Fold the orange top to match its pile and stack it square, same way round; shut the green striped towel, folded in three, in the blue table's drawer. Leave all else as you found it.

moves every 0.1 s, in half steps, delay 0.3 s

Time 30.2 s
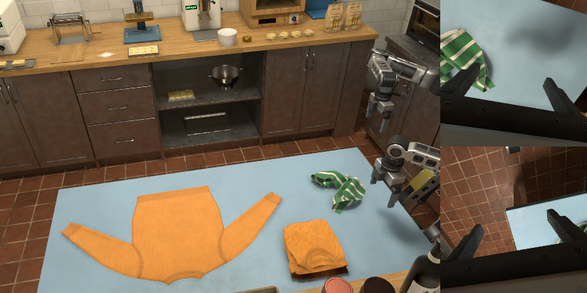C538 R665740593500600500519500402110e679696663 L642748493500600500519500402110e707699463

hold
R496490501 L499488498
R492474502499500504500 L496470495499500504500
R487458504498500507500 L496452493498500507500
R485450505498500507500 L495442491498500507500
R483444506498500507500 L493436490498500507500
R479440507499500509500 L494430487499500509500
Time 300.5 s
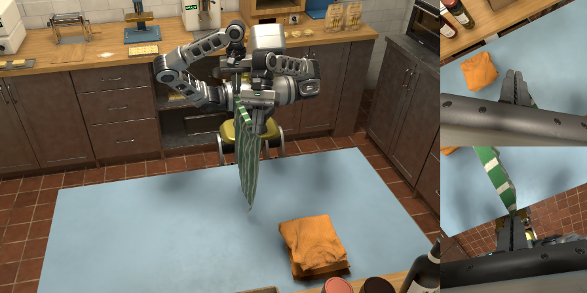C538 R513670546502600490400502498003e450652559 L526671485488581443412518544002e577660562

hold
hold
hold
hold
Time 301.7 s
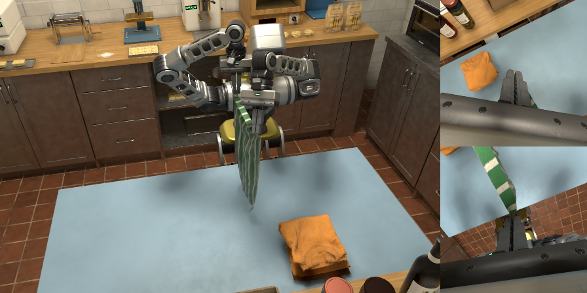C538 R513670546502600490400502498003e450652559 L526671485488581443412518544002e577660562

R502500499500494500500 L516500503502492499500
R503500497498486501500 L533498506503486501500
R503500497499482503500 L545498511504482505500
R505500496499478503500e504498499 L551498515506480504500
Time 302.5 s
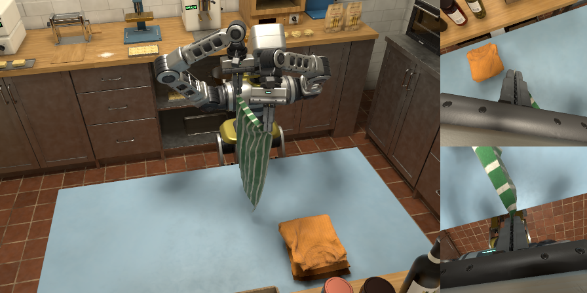C538 R514670545502599489402500483003e450652558 L536671488494583445406514531002e586657562

R504500494497470503500e501502497 L561498527508470506500
R504500492499468503500 L558498530508468506500e538484521
R504498492497468503500 L560500535509468508500
R504500492497468503500e503500497 L559498540509468510500
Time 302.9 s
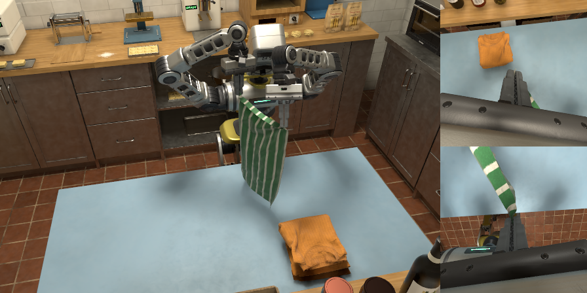C538 R514670544502599487407497463003e451653557 L549671493501586449401508511002e596655564

R506500494497466505500 L557500547509468510500
R506500494497466505500e505500496 L555500554509466510500
R506500494497466503500e503500497 L551500559510466511500
R504500494497468503500e503500497 L546500563510468511500
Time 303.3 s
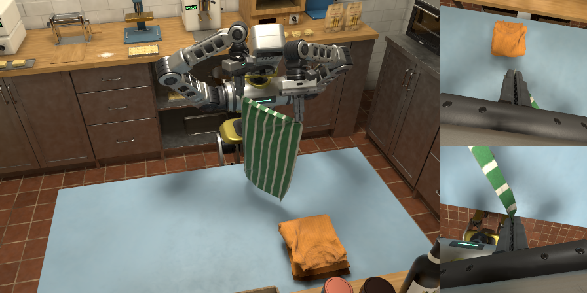C538 R515670542503599486419494441003e452653556 L562670501507589455401501487002e606652569

R504500492496468506500 L539500563509468510500
R504500492496466506500 L532500561509468510500
R504500492497468505500e505500496 L523500560508468512500
R504500494497470505500 L519500559508470512500
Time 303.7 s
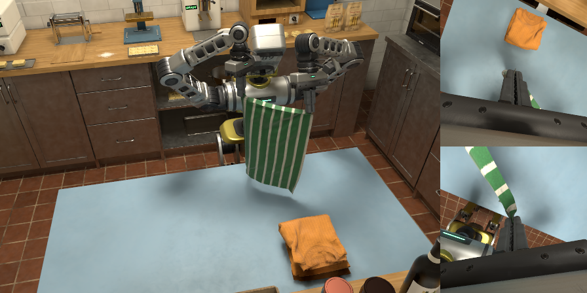C538 R517670541503599484437490423003e453653555 L573671514510593464407495463002e617650576

R504500494497470505500e504498499 L517498560508472512500
R504500494497470505500e502496506 L515498558507472510500
R504500494497474503500e499492511 L510500556506472511500
R504498494497476503500e498490513 L507500554506474511500
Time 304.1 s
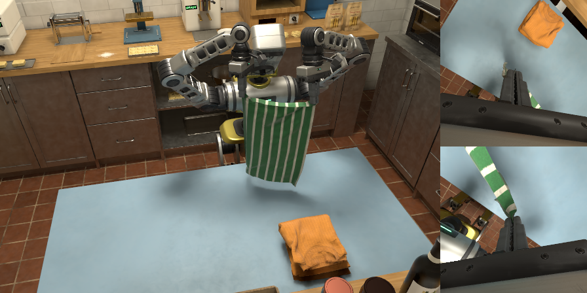C538 R518670539503598483459486410003e454653554 L578671528509595471419490442002e624649582

R503500495497476505500e500490513 L506500551505478509500
R503500495497478505500 L502500546507480508500
R503500497499480503500 L499500542506482506500
R503500497499484503500 L498500534504484505500
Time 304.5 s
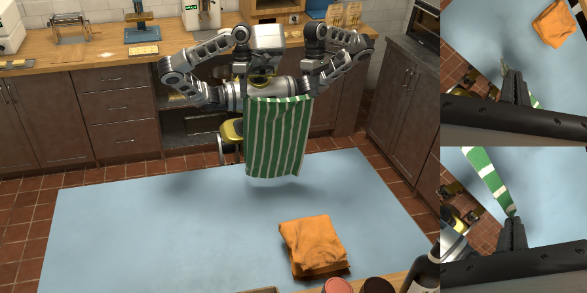C538 R519670538504598481478483404003e454652555 L580670540506597477434487426002e630649589

R501500497 L498500520501490504500
R500500500500498500500
R500500500 L500500500
hold
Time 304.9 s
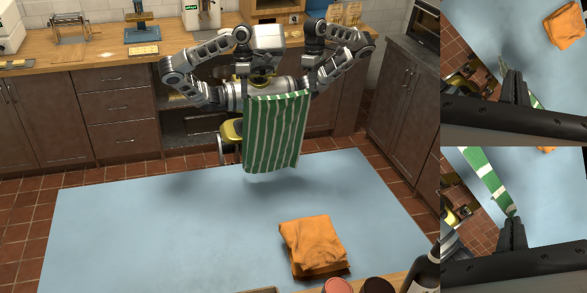C538 R519670537504598481491481402003e455652555 L580671548505598481444486418002e632649594

hold
hold
hold
B496500500
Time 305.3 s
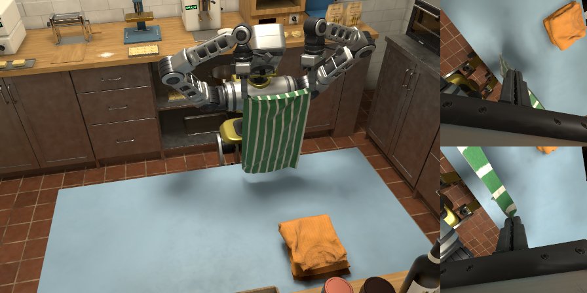C538 R519670537504598481492481402003e455652555 L580671549504598481445486418002e632648594

B484500500
B469500500
B455500500
B447500500
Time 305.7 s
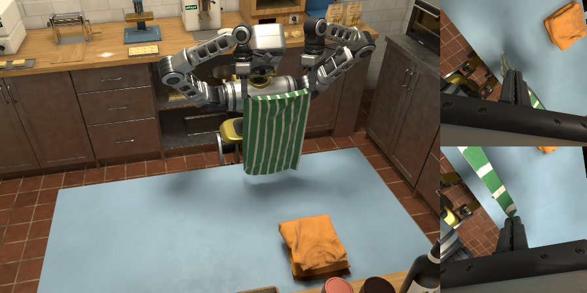C538 R519671538504598481492481402003e455652556 L580671550504598481445486418002e632649595

B444500500
B447500500
B455500500
B467500500
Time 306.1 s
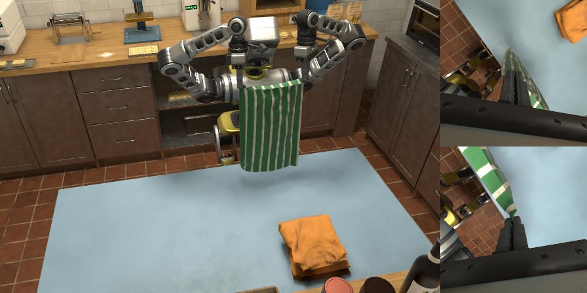C538 R515670558504598481492481402003e451652573 L576671570504598481445486418002e629648612

B481500500
hold
hold
hold
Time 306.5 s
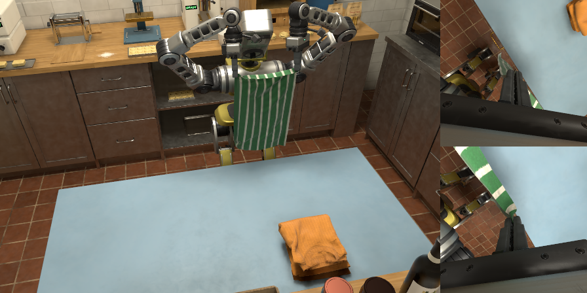C538 R512670576504598480492481402003e448652593 L573670588504598480445486418002e625648632

hold
hold
hold
hold
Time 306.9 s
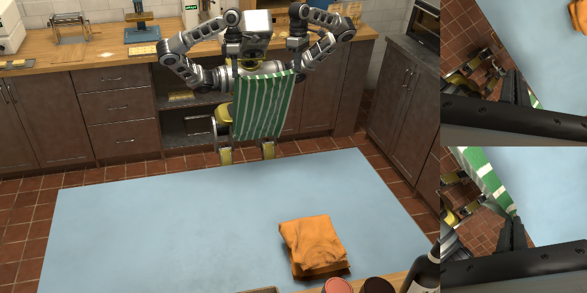C538 R512670576504598481492481402003e447652594 L573671588504598481445486418002e625649633

hold
hold
hold
hold
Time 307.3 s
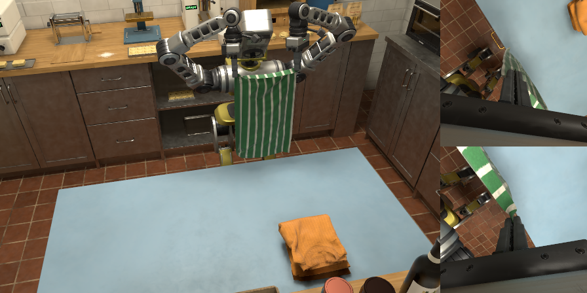C538 R512670576504598481492481402003e447652594 L573671588504598481445486418002e625649634

hold
hold
hold
hold
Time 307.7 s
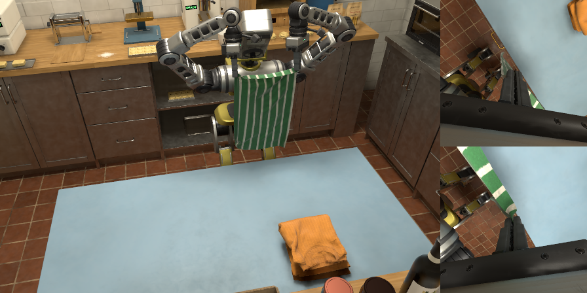C538 R512670577504598481492481402003e447652595 L573671588504598481445486418002e625648634

hold
hold
hold
hold
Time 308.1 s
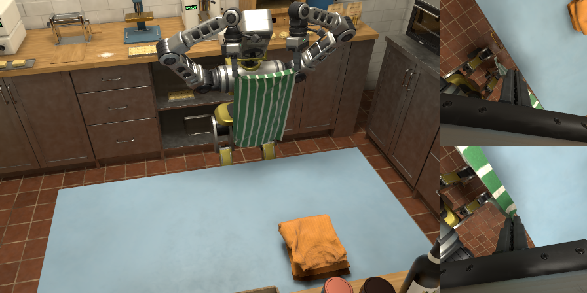C538 R512670577504598481492481402003e447652595 L573671588504598481445486418002e625648634

hold
hold
hold
hold
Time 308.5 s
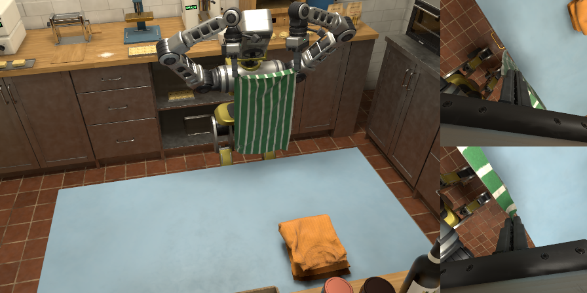C538 R512670577504598481492481402003e447652595 L573671588504598481445486418002e625648634

hold
hold
hold
hold
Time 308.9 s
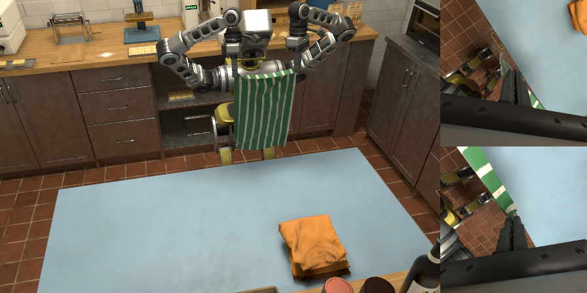C538 R512670577504598481492481402003e447652595 L573671588504598481445486418002e625648634

hold
hold
hold
hold
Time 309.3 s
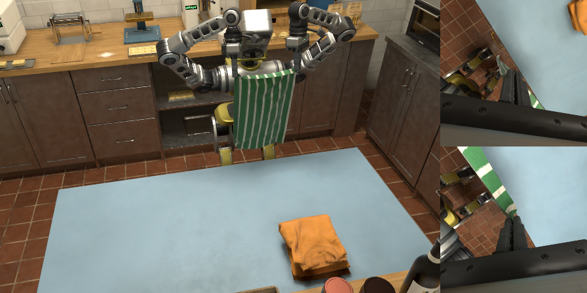C538 R512670577504598481492481402003e447652595 L573671588504598481445486418002e625648634

hold
hold
hold
hold
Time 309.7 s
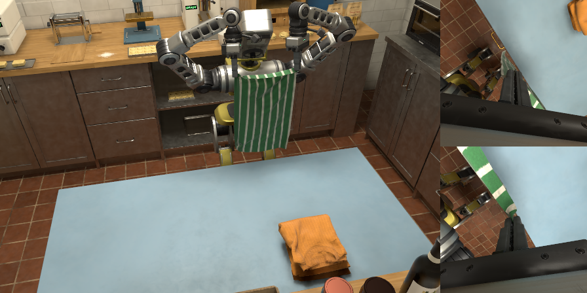C538 R512670577504598481492481402003e447652595 L573671588504598481445486418002e625648634

hold
hold
hold
hold
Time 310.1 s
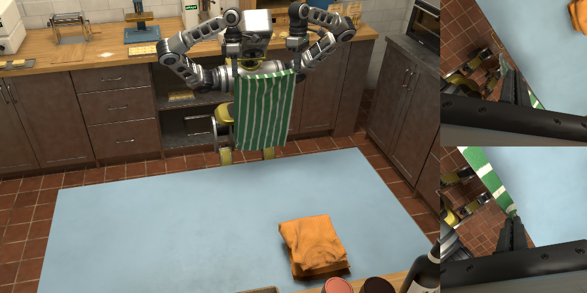C538 R512670577504598481492481402003e447652595 L573671588504598481445486418002e625648634

R499510503503500501500 L499510503503500501500
R500520506504500501500 L500520506504500501500
R500524506506500500500 L500524506507500502500
R498526507506500500500 L498526507507500502500
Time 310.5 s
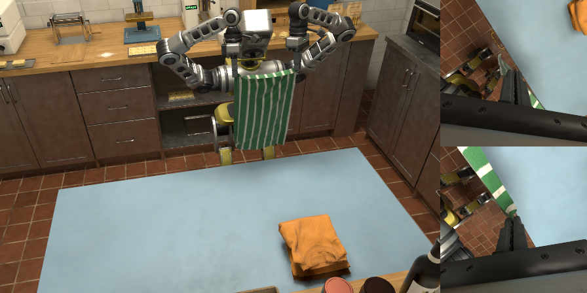C538 R512670577504598481492481402003e447652595 L573671588504598481445486418002e625648634

R497530505507500502500 L498530507507500502500
R499532504507498502500 L499532504507500502500
R501534502 L501534502
R500538500502500499500 L500536500502500499500
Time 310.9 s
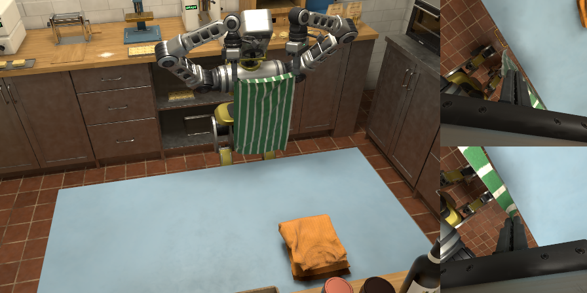C538 R511676578503599485492486401003e446654593 L572676590503599486445489417002e627650633

R500540500 L499540498
R501540497 L499540498
R501536496 L501536497
R500530494e493506498 L502530493
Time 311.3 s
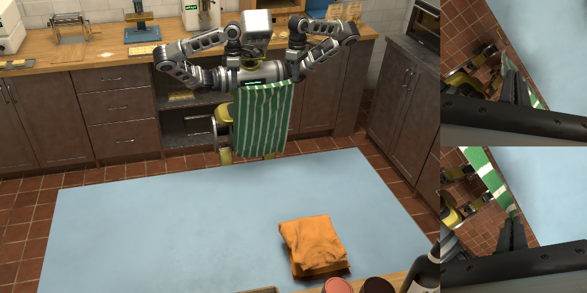C538 R511683579503599488493488401003e444657591 L572683590502599488445491417002e629653632

R503524484 L503524482
R505518471498500501500 L505518471498500501500
R507516458 L507516458
R509514451497500499500 L509514451497500499500
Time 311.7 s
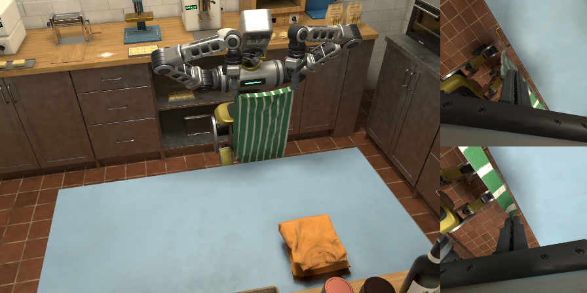C538 R512692577503599488493488401003e442659590 L573692589502599488445492417002e632655631

R510514446 L510514446496500499500
R510516446496500499500 L510516446e493504483
R509520451 L510520453497500499500e493504483
R507522458 L507522458496500499500
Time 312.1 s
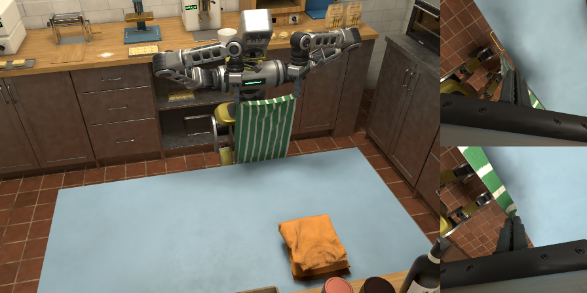C538 R513695568503599487493487401003e443662586 L574695579503599487445491417002e631657626

R508526460496500499500 L508526460
R508528460 L508528460497500499500
R507530462497500499500 L506530460496500499500
R507530462497500499500 L506530460
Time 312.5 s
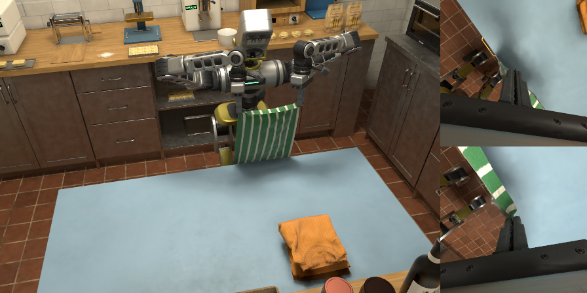C538 R515700557503599485493485401003e446664583 L576700569503599485445489417002e630659622

R507532462496500499500e508508491 L509532462497500499500
R509532462 L507532464496500499500
R507530462497500499500 L505532465
R507532464497500499500 L507532464
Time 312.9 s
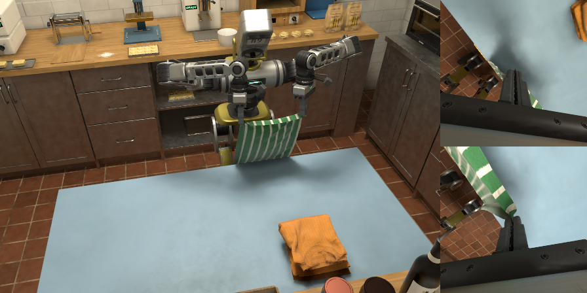C538 R517707549504598483492483402003e448668579 L578707560503598483445487417002e630662618

R505532465 L507530464497500499500
R505530465496500501500 L505530465
R506530467 L506530467
R507530468497500499500 L506530467498500501500
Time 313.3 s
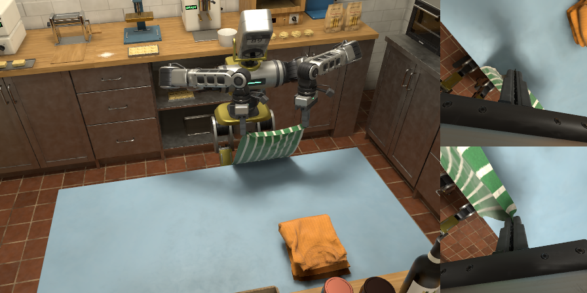C538 R519714540504598481492481402003e450670577 L580714552504598481445486418002e629665614

R507530468 L507528468496500499500
R507528468497500499500 L505528471
R505528471 L506528473
R506526473 L505526471498500501500
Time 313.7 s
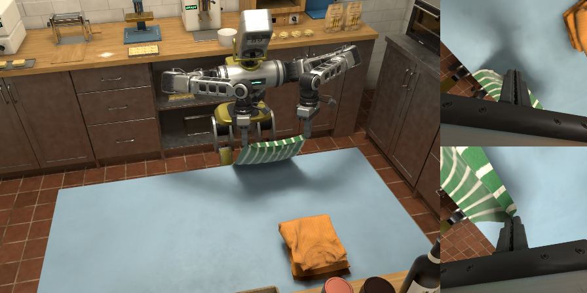C538 R520721533504598479492479402003e452674574 L581721545504598480445485418002e628668609

R504526473498498501500 L504526473
R504524473 L505526475
R505524475497500499500 L505524475497500499500
R505522477 L505522477
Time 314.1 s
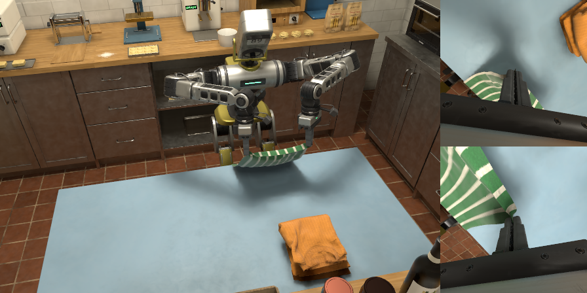C538 R522727526505597478492478403003e454677571 L582727538504597478445484418002e627672606

R505522482498500501500 L504522480e491504492
R503520482498500501500 L505520482498500501500e493504492
R503518482 L503516482
R501516485 L501516485
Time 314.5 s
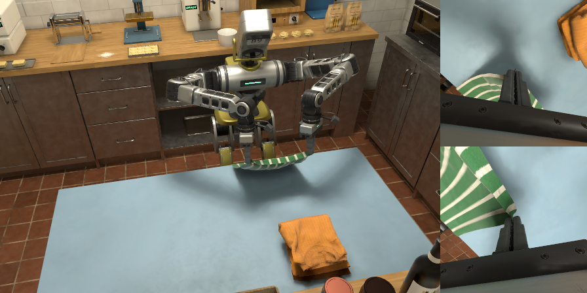C538 R523732521505597477493477403003e457680569 L583732533505597477445483418002e625675603

R501510491 L501510491
hold
hold
hold
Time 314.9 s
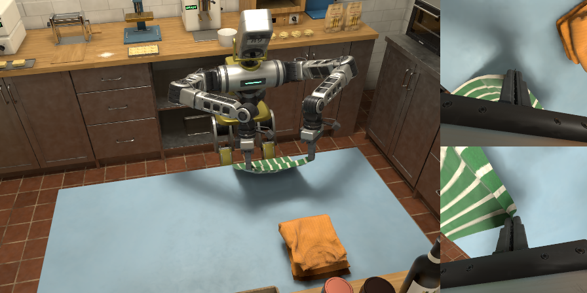C538 R523736518505597476493477403003e458682568 L584736530504597476445483418002e624676601

hold
B502500500
B510500500
B523500500
B538500500
R501504496500500500500 B549500500
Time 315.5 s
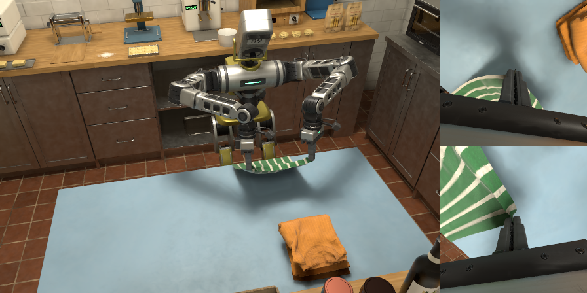C538 R523736518505597476493477403003e459683567 L584736529504597476445483419002e624676600

B553500500
B550500500
B541500500
B527500500
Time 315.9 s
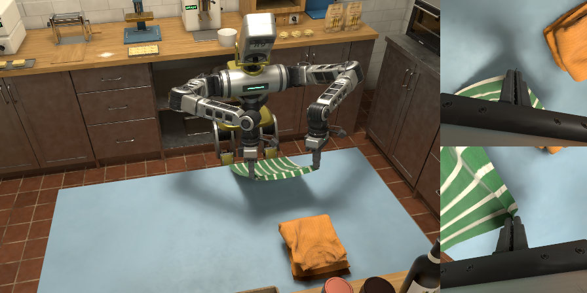C538 R526736503505597476493476403003e461682553 L587736515504597476445482419002e627676586

hold
hold
L499496504497500499500
L500500500
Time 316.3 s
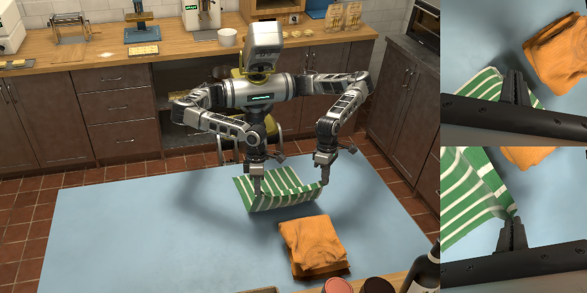C538 R529736485505597476493477403003e465683535 L590736497504597477445483418002e630676568

hold
hold
hold
hold
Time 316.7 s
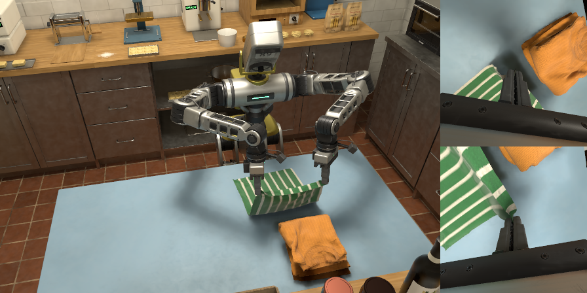C538 R529736485505597476493476403003e465682535 L590736497505597476445482419002e630676568

hold
hold
hold
hold
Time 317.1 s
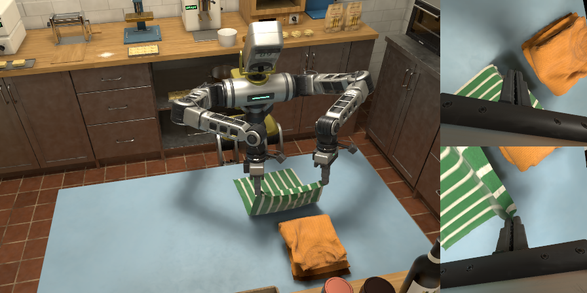C538 R529736485505597476493476403003e465683535 L590736497505597476445482419002e630676568

R500510500498500501500 L499510503497500499500
R501518502496500499500 L497518505496500499500
R499524503493500498500 L499524509496500499500
R497526503493500498500 L499526509494500500500
R497530505494500500500 L497528511494500500500
R498530507493500498500 L496530514493500498500
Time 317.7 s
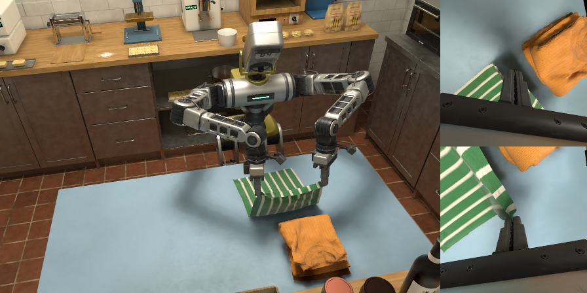C538 R529737485505597475493475403003e464683535 L590737497505597475445482419002e631677568

R496532508491500499500 L495532516491500499500
R494532508491500499500 L493532517491500499500
R496532514491500499500 L493532519491500499500
R495532516489500497500 L492532521489500499500
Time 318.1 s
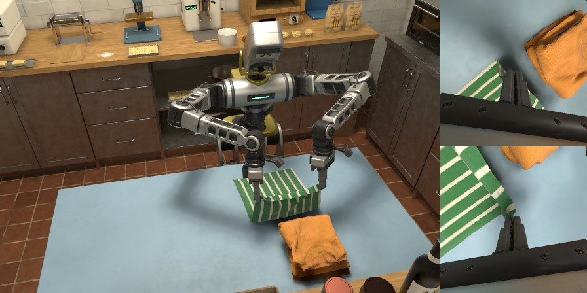C538 R529744486506595469492470405003e461685535 L589744500506595470444478420002e633678569

R494532521489500497500 L493530525489500497500
R493530523489500497500 L492530528489500497500
R491530524489500497500 L492528528489500497500
R492530526489500497500 L492530528489500497500e500500500
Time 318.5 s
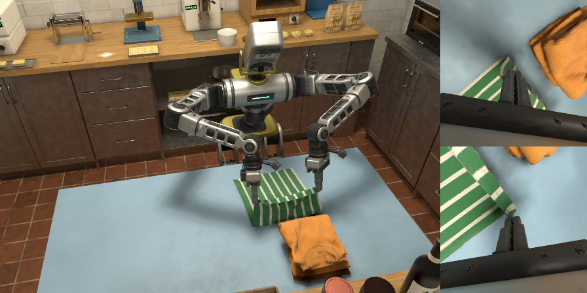C538 R528752489507592462492462408003e458688535 L588751504507592462444472422002e635679571

R492530526489500499500 L492530528489500499500
R495528523491500499500 L492528528491500499500
R495528523493500498500e496506501 L494528527493500498500e506524494
R493526523493500498500e496506501 L492526526493500498500e513536494
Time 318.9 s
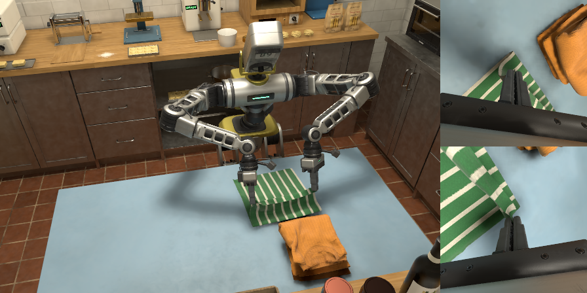C538 R526758494509588454491455411003e454690536 L586758510509589454444467424002e636679571

R493522523494500500500 L493524523491500499500e513544494
R493522523494500500500 L495524523491500499500e513544496
R493522519494500500500 L494522521494500500500e514544498
R495520518494500500500 L494520521496500499500e512544498
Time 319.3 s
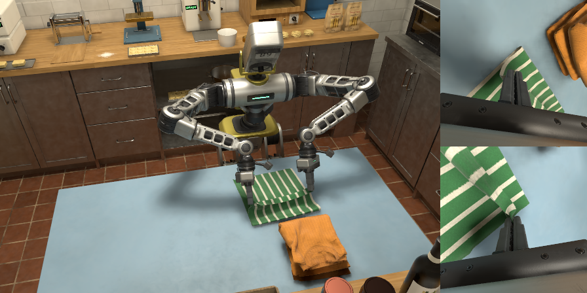C538 R525764499510585448490449414003e452692537 L584764516510585449443463427002e638684570

R497516516496500499500 L495518518496500499500
R496512514497500499500 L496514514496500499500
R497508509497500499500 L497508509
hold
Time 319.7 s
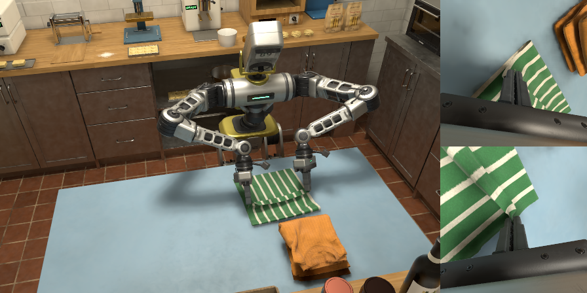C538 R523769504511582444490445417003e451695536 L583769521511583445443460429002e640694569

hold
hold
hold
hold
